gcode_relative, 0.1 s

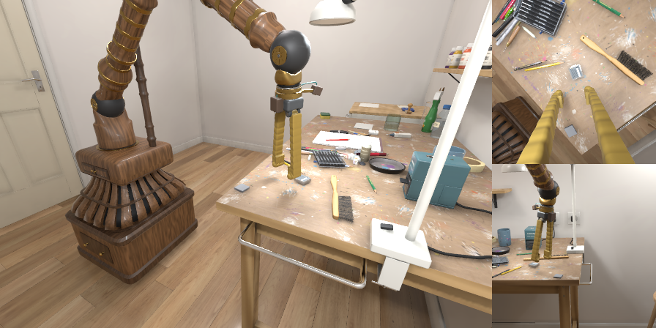R 115 990 65, -16 -1 -99, 56 82 -10, 60. Camera 741 1179 352, -81 -43 -40, -47 88 0

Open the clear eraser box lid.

G91 G1 X-11.0 Y11.0 Z-6.2 A-0.2 B-2.3 C3.1 S60.0
